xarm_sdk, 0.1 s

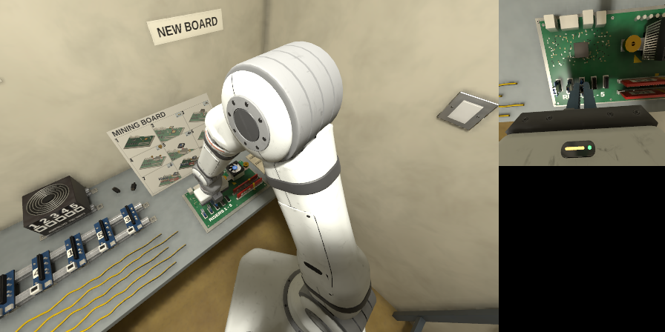R 310 368 59, 10 11 -99, 78 -63 1, 6. Base. Head 11 51. Camera -2 165 694, 62 12 -78, 20 -98 0
arm.set_servo_cartesian([310.4, 367.6, 58.5, 179.6, -8.4, 51.3])
arm.set_gripper_position(47)
base.move(0.0, 0.0, 0.0)
head.move(11.4, 50.8)

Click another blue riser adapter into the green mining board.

arm.set_servo_cartesian([310.8, 366.2, 56.3, 180.0, -8.4, 51.2])
arm.set_gripper_position(1)
base.move(0.0, 0.1, 0.0)
